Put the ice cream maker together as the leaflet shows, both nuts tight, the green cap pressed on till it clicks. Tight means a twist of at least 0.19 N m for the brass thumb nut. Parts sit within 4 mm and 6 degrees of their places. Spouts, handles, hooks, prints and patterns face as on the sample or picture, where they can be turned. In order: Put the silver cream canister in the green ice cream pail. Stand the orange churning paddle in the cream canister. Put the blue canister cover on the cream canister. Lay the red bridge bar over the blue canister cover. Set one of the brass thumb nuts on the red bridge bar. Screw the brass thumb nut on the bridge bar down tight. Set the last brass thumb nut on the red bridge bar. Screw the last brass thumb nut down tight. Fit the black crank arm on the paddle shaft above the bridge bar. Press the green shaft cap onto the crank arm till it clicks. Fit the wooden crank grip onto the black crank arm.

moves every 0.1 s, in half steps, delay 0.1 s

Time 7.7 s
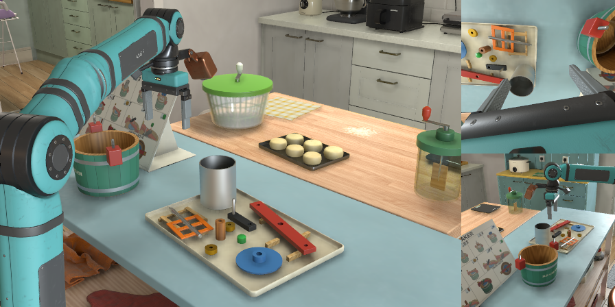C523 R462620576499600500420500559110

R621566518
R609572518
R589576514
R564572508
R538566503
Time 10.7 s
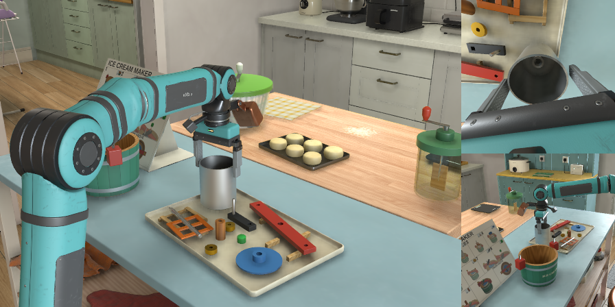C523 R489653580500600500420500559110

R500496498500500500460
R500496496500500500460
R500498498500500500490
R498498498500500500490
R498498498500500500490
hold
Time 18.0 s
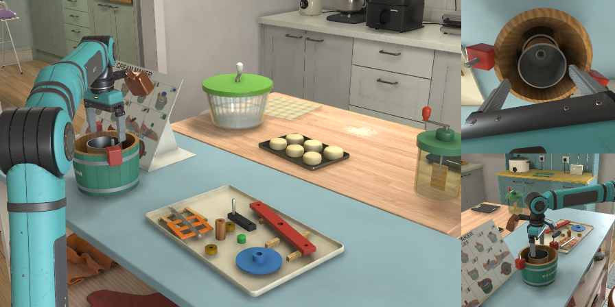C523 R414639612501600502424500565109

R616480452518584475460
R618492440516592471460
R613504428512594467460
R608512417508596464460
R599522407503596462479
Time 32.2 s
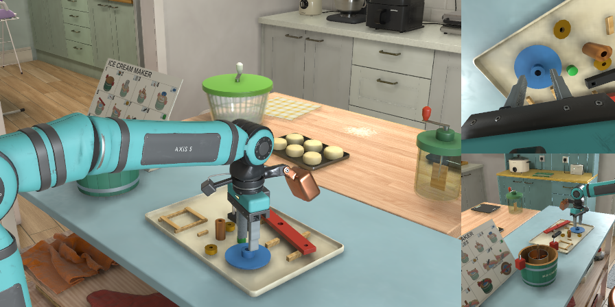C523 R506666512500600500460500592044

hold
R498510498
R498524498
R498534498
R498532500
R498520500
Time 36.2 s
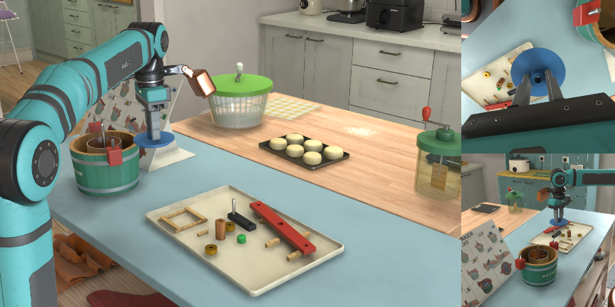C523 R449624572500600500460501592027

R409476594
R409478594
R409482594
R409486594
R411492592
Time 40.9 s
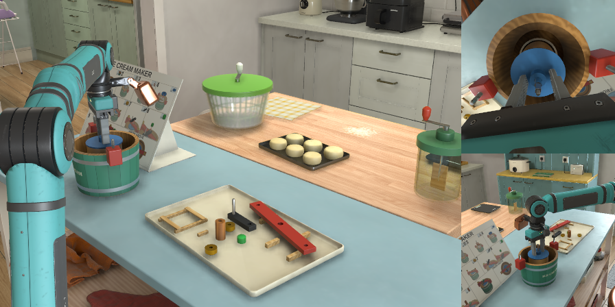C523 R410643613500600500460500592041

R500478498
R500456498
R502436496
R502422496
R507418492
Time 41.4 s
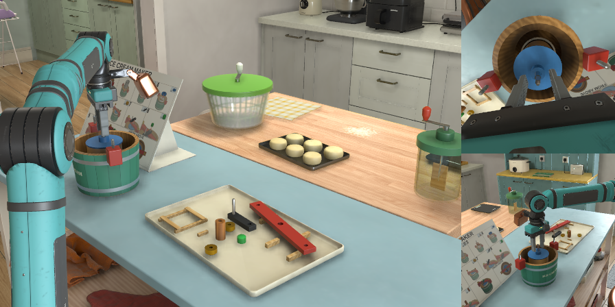C523 R410636613500600500460500592041

R527430480500496500500
R555446464500492500500
R584466446500480500500
R601482433500470500508
R609496427500462500500
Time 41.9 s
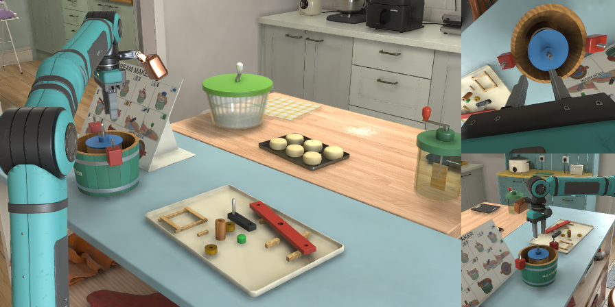C523 R420624607500600500454500589043

R611502425500456500500
R611508425500454498500
R611510425500454498500
R611512425500454498500
R611516425500454500500
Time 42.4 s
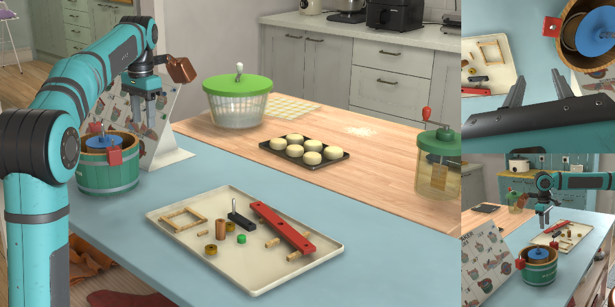C523 R444625591500600500427500569049

R611518427500454500500
R611522427500454500500
R611522427500454498500
R609526427500454498500
R609526427500454498500
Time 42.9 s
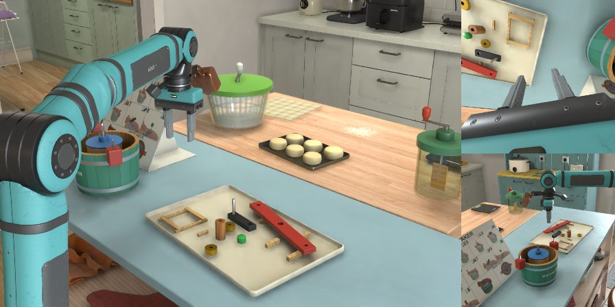C523 R469630576499600500408499539049

R609528429500454500500
R607532427500454500500
R607536429500454500500
R607540429500454498500
R605540431500454498500
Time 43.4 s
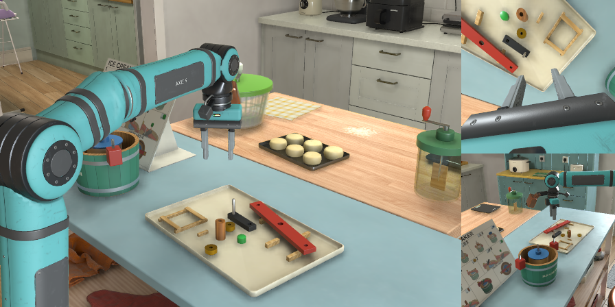C523 R492638561499600500400499505049

R603546431500454498500
R601550433500454500500
R599558435500454500500
R594562438500458500500
R582568447500466498500
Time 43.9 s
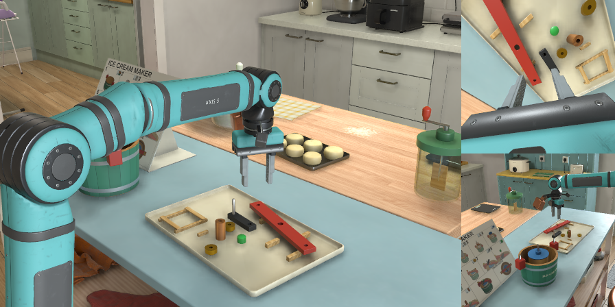C523 R515649547499600501404499471049

R565570456498476498500
R542564471498486498500
R521556483500492498500
R509540493
R500526496
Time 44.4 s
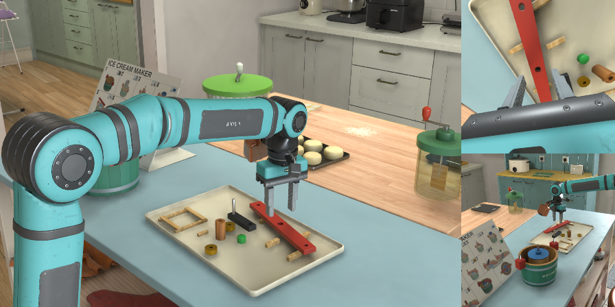C523 R526663540500600500410500457049

R498512498
hold
hold
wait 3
R498498502
hold
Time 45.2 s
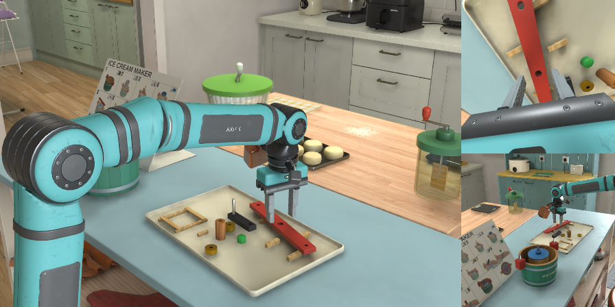C523 R526666539500600500410500457049

R498498502
hold
hold
R498510500
R496522500498500500500
R496532500
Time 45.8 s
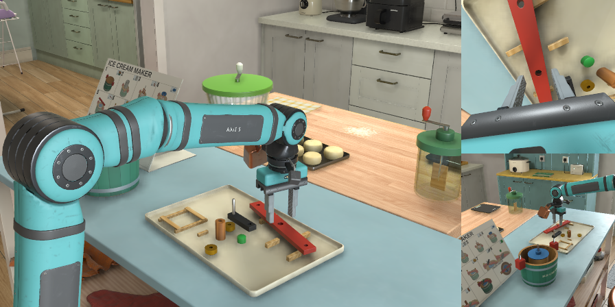C523 R526667540500600500410500457049

R498530498
R498520498
hold
hold
R498498500500500500460
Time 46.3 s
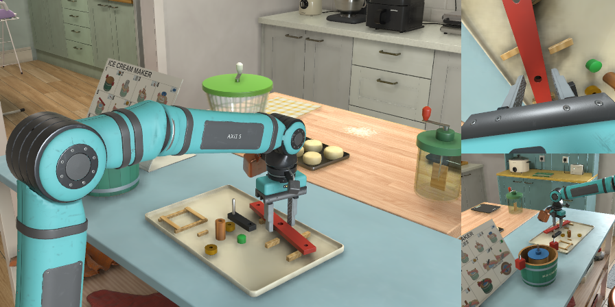C523 R526672540500600499410500457049

R498498500500500500460
R498498500500500500462
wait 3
R498488498
R498474498
R496448500
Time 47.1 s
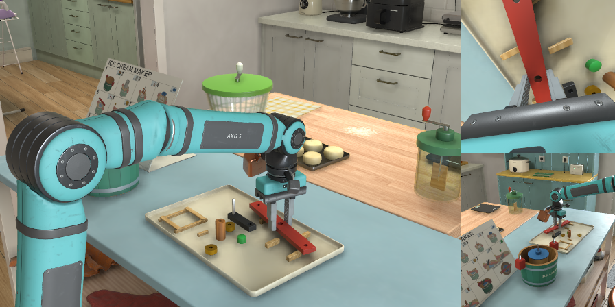C523 R526672540500600499410500457032

R490426505
R469406518
R446400534
R422404549
R406414558
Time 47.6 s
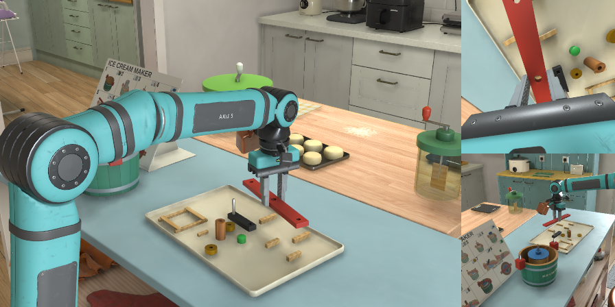C523 R520655544500600499410500457032

R397424563
R393432567
R391440569500502502500
R389446569
R387450568
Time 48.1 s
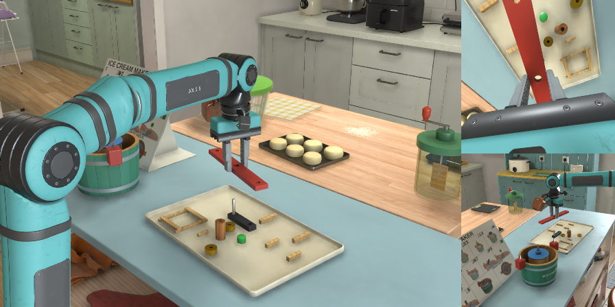C523 R498640558500600499410500457032

R385454570
R385456572
R385460572
R385462572
R385466572502502500500
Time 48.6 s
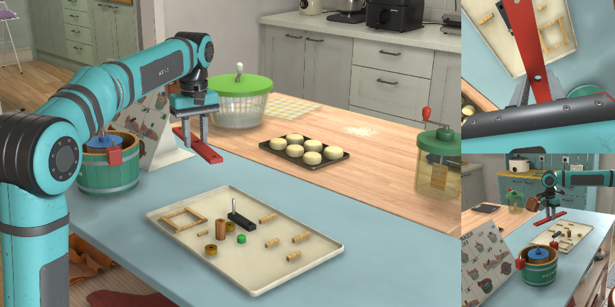C523 R474631573500600499409499458032

R383466572
R383470572
R383472572
R383474572500500502500
R383478574
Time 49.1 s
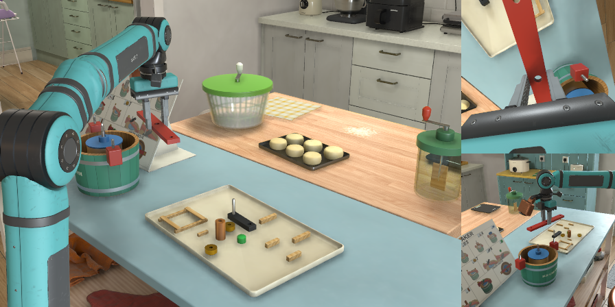C523 R448624589500600499409500458032

R383480574
R383486574
R383490572
R391498567500502502500
R404506558
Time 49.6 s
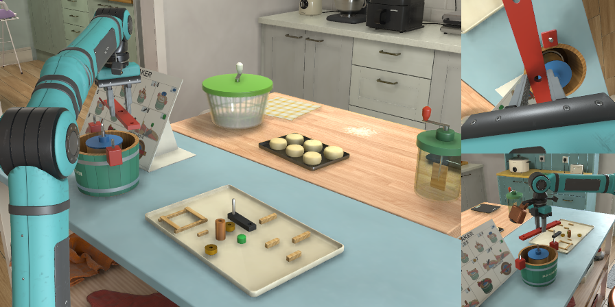C523 R423622605500600499409499458032

R429518543
R452528529
R475526514502500500500
R490520503
R498510498
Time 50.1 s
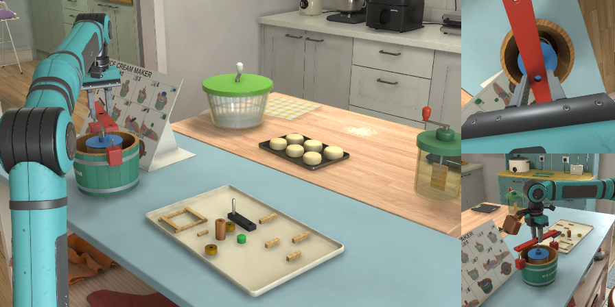C523 R410627614499600499409499459032

hold
hold
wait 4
R502494494
hold
hold
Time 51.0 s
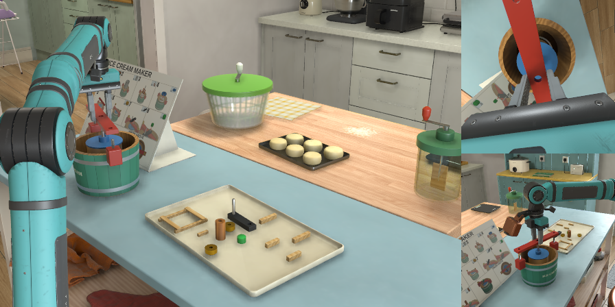C523 R410628613499600499409499459032

hold
hold
R500506498
R500514496
R502520496
R502518496
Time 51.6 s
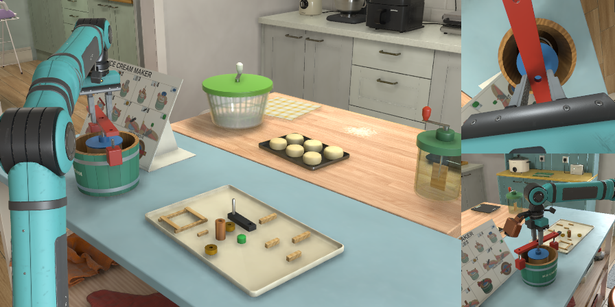C523 R410630613499600499409499459032

R502518496
R500518496
R500522496
R500524498
R502522498
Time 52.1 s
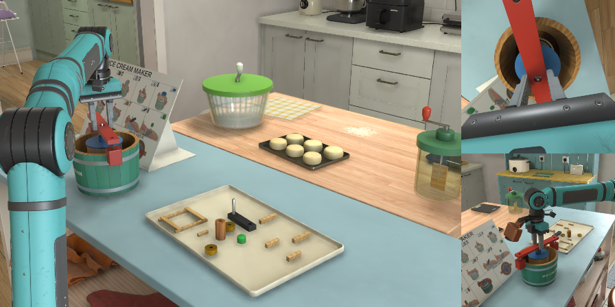C523 R410635613499600499409499459032

R502518498
R502510498
hold
hold
hold
R500498498500498500513
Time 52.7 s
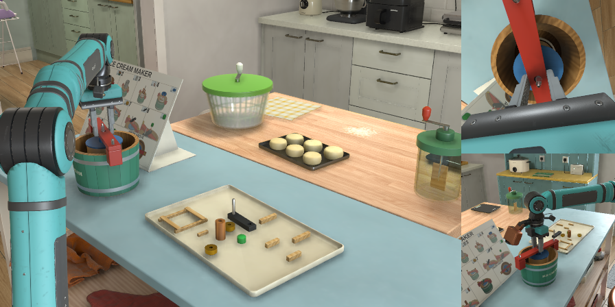C523 R410639613499600499409499459032

hold
hold
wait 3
R500488496
R500476496
R500456496
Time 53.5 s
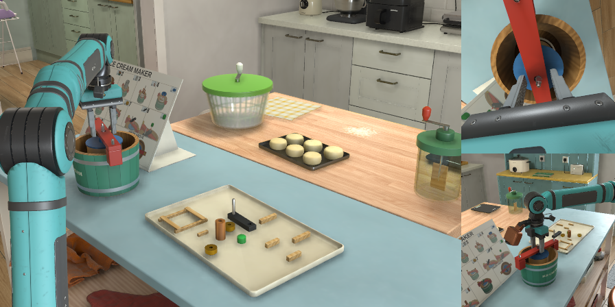C523 R410639613499600499409499458045

R502440494
R511434485
R522438469500496500500
R544454443500486500500
R562470420500476500500
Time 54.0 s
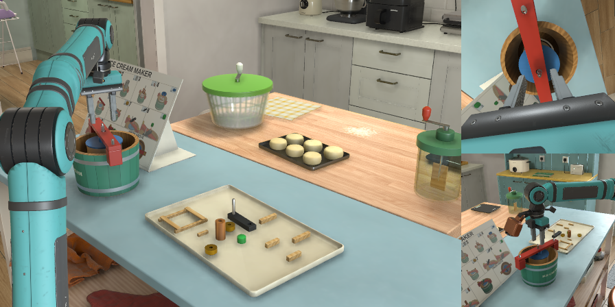C523 R412628612499600499409499458045

R573486405500466500500
R575498401500460500500
R575506401500456500500
R575512401500454500500
R575514401500454500500
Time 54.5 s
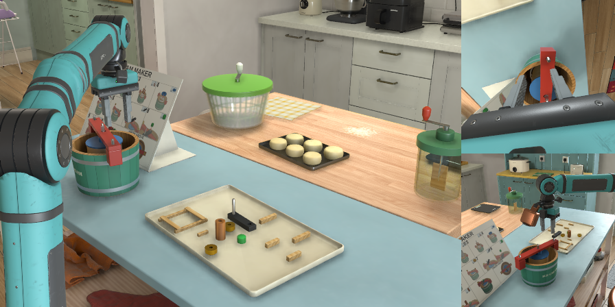C523 R427625593500600499422499437045

R575516401500456498500
R575518403500456498500
R575522403500456500500
R573524403500454500500
R573526405500454500500
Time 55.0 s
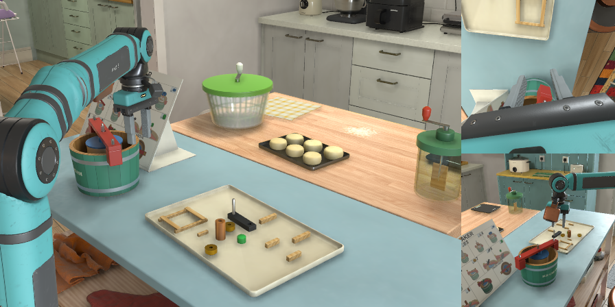C523 R443629572500600500448500414045

R573528405500454500500
R573532405500456500500
R573534405500456500500
R571536407500456498500
R570540409498454498500
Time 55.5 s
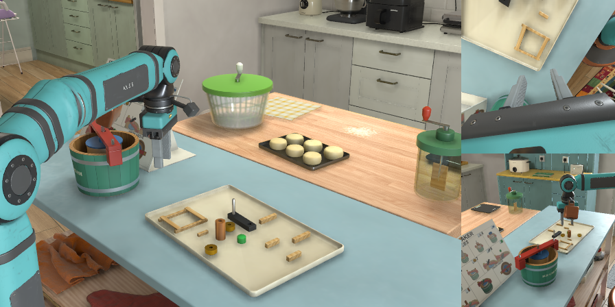C523 R459636552499600500480500402045

R570544409498454498500
R568548410498454500500
R568552412500456500500
R564558416500456500500
R562566420500458498500
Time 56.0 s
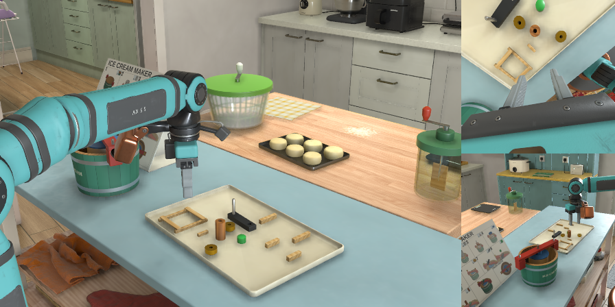C523 R474646533499600500515500401045

R553572429498464498500
R542574445498474498500
R527568464498486500500
R513556479500494500500
R507540490
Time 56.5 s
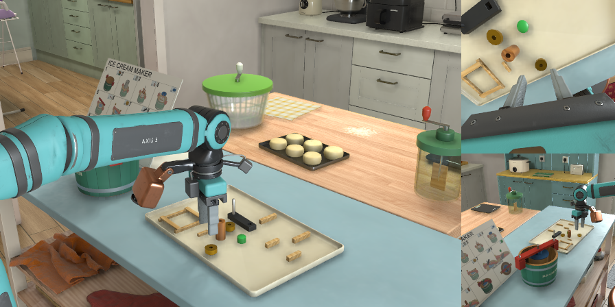C523 R485662519500600500539500408045

R502526496
hold
hold
hold
hold
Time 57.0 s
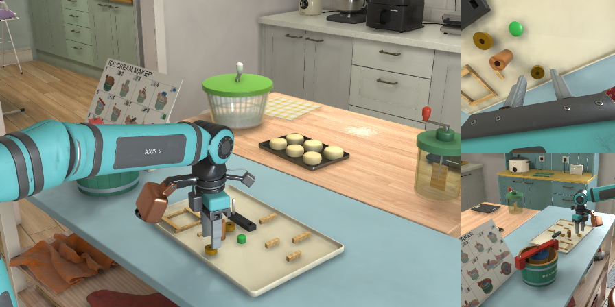C523 R486668518500600500540500408045

hold
R496500500
R496500502
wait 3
R498510498500498498500
R498522498
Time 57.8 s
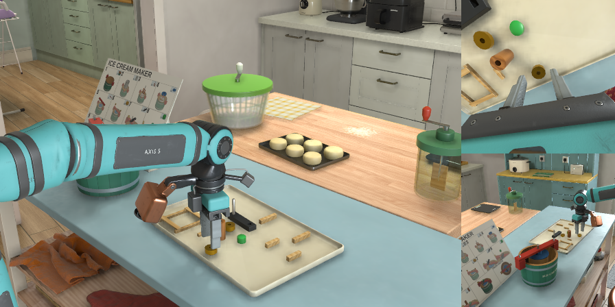C523 R485668518500600500539500408045

R498532498
R500530498
R500520498
hold
hold
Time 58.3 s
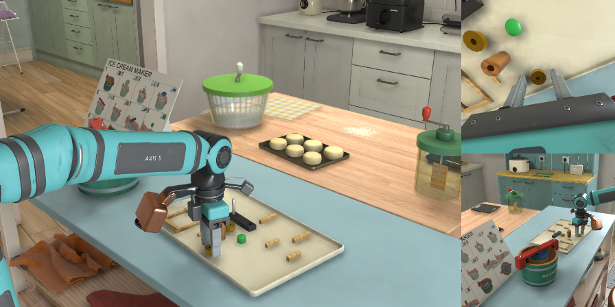C523 R485674518501600500540500408045

R498498498500500500460
R498498498500500500460
R498498498500500500460
hold
hold
